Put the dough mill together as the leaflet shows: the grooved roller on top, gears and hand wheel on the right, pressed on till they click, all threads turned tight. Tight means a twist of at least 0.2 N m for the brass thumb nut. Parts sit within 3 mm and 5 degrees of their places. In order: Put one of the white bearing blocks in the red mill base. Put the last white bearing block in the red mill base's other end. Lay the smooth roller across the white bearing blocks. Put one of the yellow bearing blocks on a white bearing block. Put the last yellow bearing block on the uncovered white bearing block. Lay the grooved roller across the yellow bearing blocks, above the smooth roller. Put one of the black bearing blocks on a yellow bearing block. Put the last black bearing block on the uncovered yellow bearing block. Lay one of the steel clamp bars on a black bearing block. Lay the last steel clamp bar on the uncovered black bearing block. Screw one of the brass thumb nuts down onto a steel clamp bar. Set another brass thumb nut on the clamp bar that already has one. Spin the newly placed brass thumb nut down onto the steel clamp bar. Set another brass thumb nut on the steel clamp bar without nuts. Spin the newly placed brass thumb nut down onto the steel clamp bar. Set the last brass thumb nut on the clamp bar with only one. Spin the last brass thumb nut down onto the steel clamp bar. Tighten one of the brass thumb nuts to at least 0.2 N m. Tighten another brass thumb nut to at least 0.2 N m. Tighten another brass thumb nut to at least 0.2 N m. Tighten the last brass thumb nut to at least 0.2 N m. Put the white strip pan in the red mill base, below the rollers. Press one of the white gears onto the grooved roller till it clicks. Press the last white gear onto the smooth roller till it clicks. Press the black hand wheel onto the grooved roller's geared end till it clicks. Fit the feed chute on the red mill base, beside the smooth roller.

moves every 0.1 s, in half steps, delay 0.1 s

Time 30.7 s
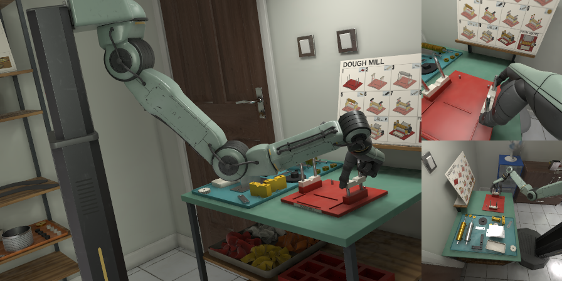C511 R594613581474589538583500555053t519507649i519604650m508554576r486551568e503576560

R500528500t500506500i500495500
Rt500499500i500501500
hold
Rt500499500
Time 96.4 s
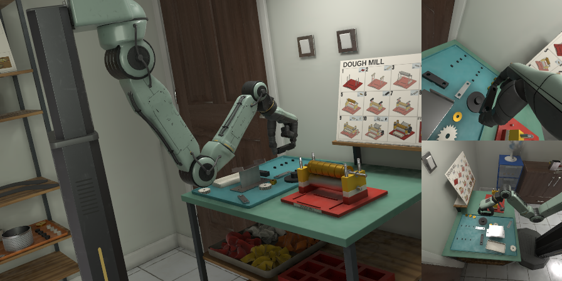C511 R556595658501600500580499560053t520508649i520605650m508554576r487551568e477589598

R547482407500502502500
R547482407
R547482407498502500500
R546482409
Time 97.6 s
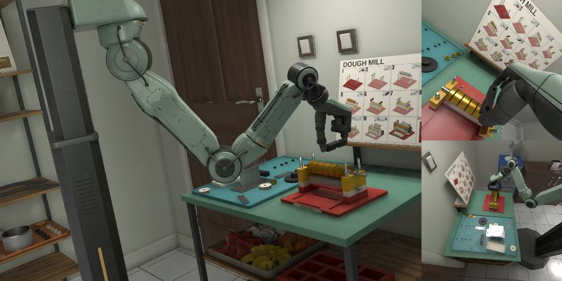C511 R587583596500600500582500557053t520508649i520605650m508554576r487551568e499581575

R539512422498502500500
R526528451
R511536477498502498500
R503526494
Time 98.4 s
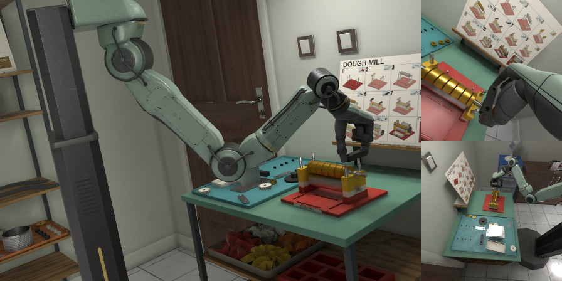C511 R596589579500600500583500555053t520508649i520605650m508554576r487551568e502578568

hold
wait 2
R491502509502500502500
R482508516
R485512512t500522498
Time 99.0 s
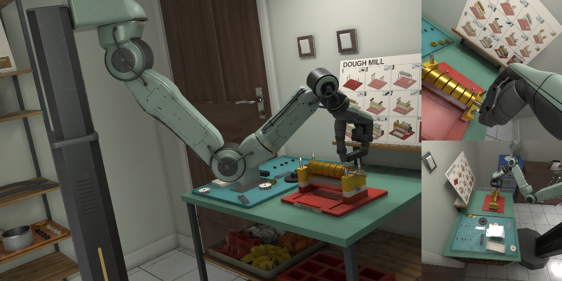C511 R595589580500600500583500555053t520508649i520605650m508554576r487551568e501579568

R494514503
R500516500500498502500
R502516500
R500514500500500500500
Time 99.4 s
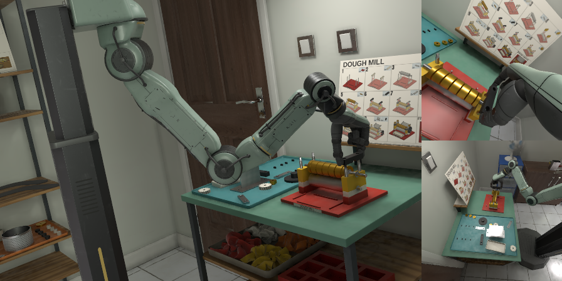C511 R593592581499600500583501556052t519508649i520605650m508554576r487551568e499580569

R498516500t501521499
R498516500
R500514500
R500510500
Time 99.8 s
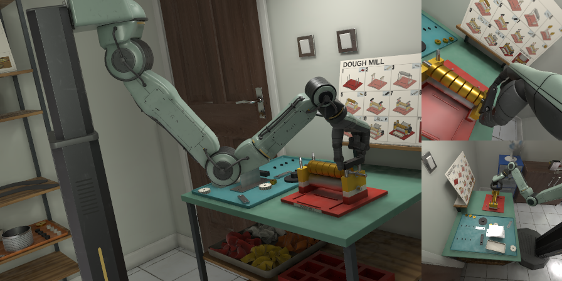C511 R593596581499600500583501556052t519508649i520605650m508554576r487551568e497581569

hold
hold
hold
R500508500
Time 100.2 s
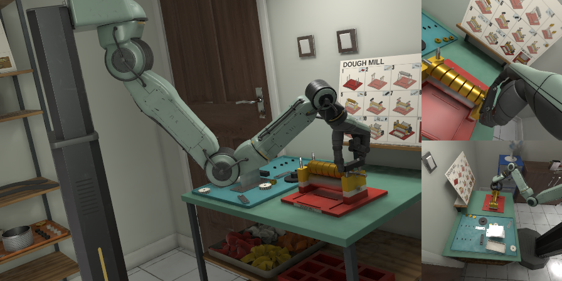C511 R593597581499600500583501556052t519508649i520605650m508554576r487551568e497582569

R500518502
R500522502
R500520500t501515500i501485500
R500512500t500505500i500495500
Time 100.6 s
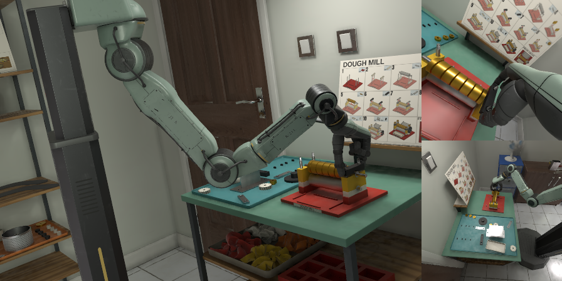C511 R593601581499600500583501556053t519508649i519605650m508554576r487551568e495583570

Rt500499500i500501500
hold
Ri500501500
Rt500499500
Rt500497500i500503500
Rt500493500i500507500m500499504r500499503
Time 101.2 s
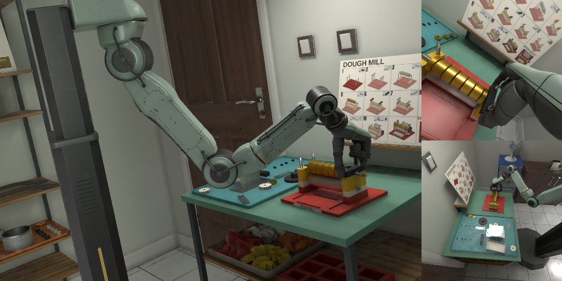C511 R593602581499600500583501556057t519505649i519608650m508554576r487551568e495583570

Rt500493500i500507500m500499508r500497507
Ri500503500m500498509r500497508
Rm500500507r500499507
Rm500500505r500500505
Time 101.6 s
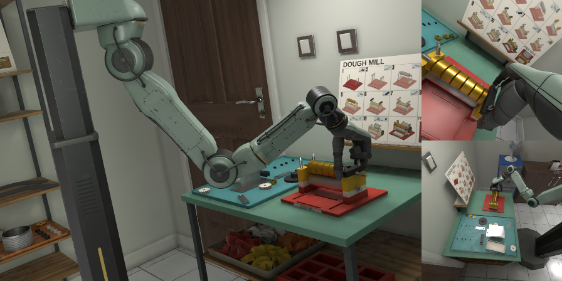C511 R593602581499600500583501556066t519498649i519614650m508552585r487548575e495583570

Rt500501500
Rm500500502r500500502
hold
R500496500
R500478500m500500501
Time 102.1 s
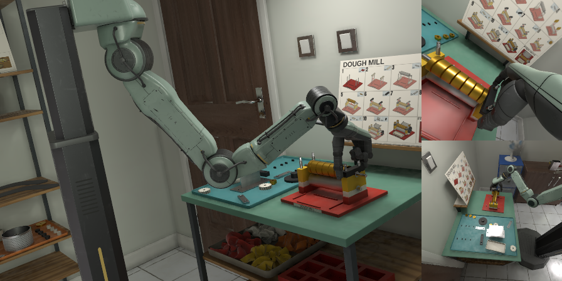C511 R593602581499600500583501556065t519499649i519614650m508552589r487549579e495583570

R498456504500498500500
R487448525500490500500
R474452549500480500500
R462470572500470500500
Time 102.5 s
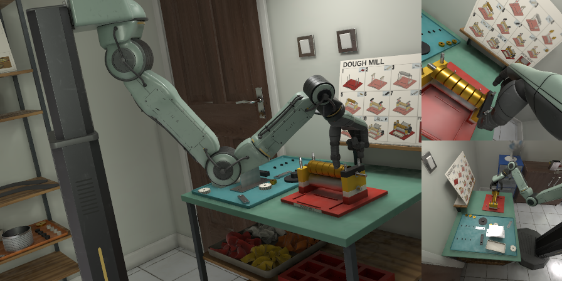C511 R590592587500600500579500562065t519499649i519614650m508552590r487549579e498581571

R454488587500464500500
R451498593500462502500
R451500593500462502500
R451498595502460500500
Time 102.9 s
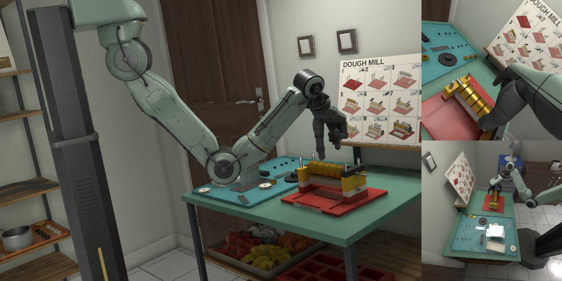C511 R580590606500600499558501581065t519499649i519614650m508552590r487549579e497582577

R451498595502460500500
R451498593502462500500
R451498593502462502500
R451498593502462502500
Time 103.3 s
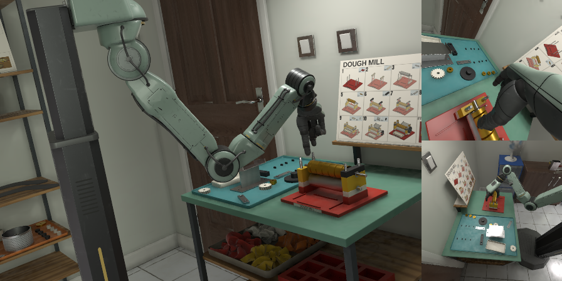C511 R569589627500600500532500595065t519499649i519614650m508552590r487549579e496582585

R451498593502462500500
R451496593502462500500
R451496593500460500500
R451498593500460502500
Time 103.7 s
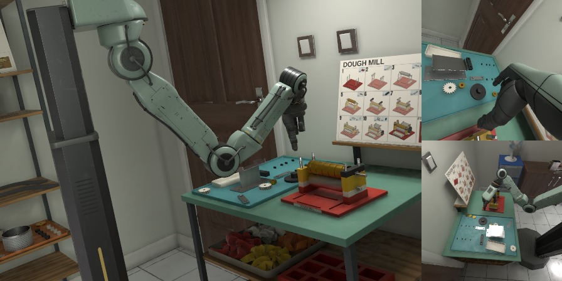C511 R560589645500600500507500600065t519499649i519614650m508552590r487549579e496581592

R453498593502462502500
R453498593502462500500
R451498593502462500500
R451496593502462500500
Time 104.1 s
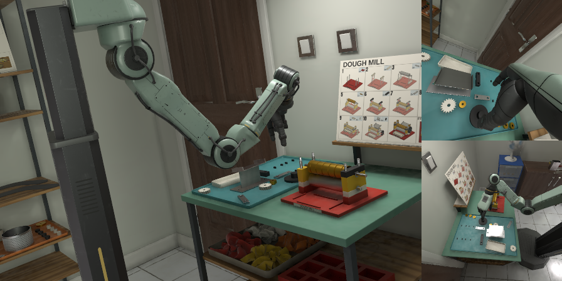C511 R548588668500600499473501596065t519499649i519614650m508552590r487549579e497577606

R451498593502462500500
R452508591502464500500
R454520587502464500500
R461546576502470500500
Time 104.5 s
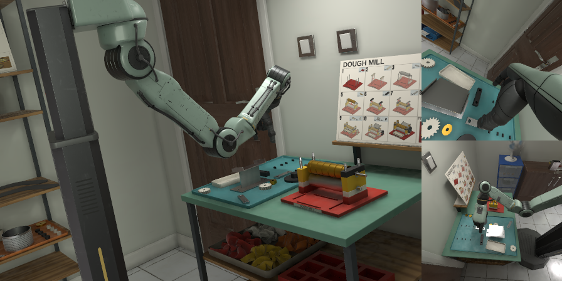C511 R538590686500600500450500587065t519499649i519614650m508552590r487549579e497573615

R471570559502476500500
R482586536502486500500
R492588515502494500500
R498576504
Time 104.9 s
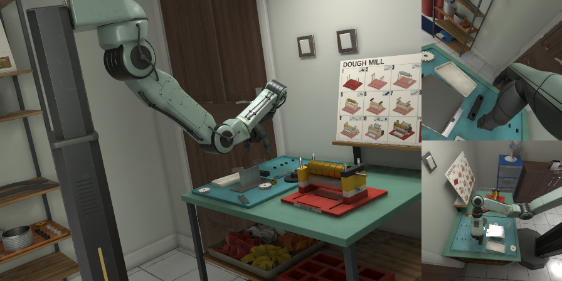C511 R532608698499600500437500577065t519499649i519614650m508552590r487549579e494571622

R500554498
R500530498
hold
hold
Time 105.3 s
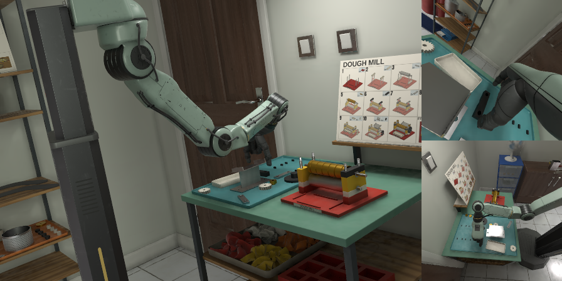C511 R532615698499600500437500577065t519499649i519614650m508552590r487549579e493573621

hold
hold
R502520498
R502542496
R502550496
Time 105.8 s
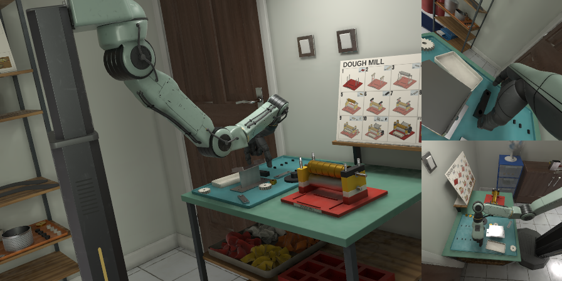C511 R532620697500600500437500578065t519499649i519614650m508552590r487549579e492573620

R500542498
R500524500
R500508500
hold
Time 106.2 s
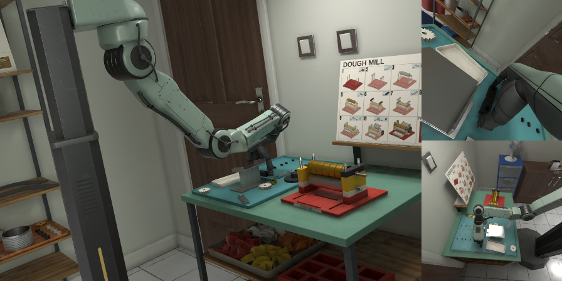C511 R533625697500600500437500578065t519499649i519614650m508552590r487549579e492574620

Rt500502500i500498500
Rt500506500i500494500
Rt500509500i500491500
Rt500505500i500495500
Rt500505500i500495500
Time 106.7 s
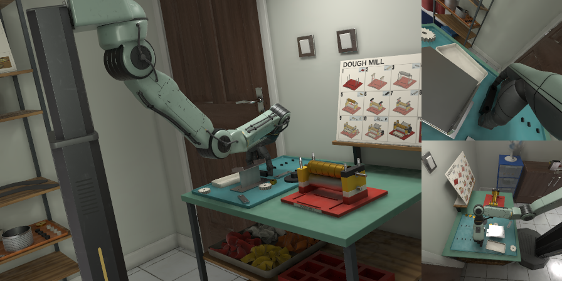C511 R533625697500600500437500578055t519505649i519607650m508552590r487549579e492574619

Ri501495500m500500499
Rt501512500i501487500m500500497r500500497
Rt501520500i501480500m500500496r500500496
Rt501522499i501479499m500500496
Rt501524499i502478499m500500496r500500497
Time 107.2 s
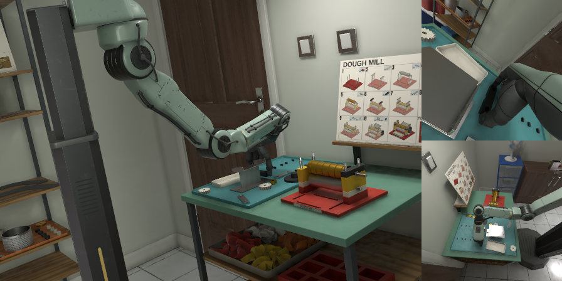C511 R533626697500600500437500578052t519507649i519604650m508552586r487549576e492574619

Rm500500496r500500497
Rm500500496r500500497
Rm500500496r500501497
R500496498500502500500m500500496r500501497
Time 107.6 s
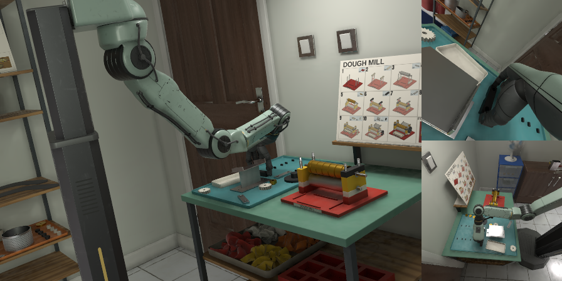C511 R533625697500600500437500578052t519507649i520604650m508552581r487549573e492574619

R503480492500506500500
R508462479500512500500m500501497r500501497
R521452454500526500500
R532450431500542500500
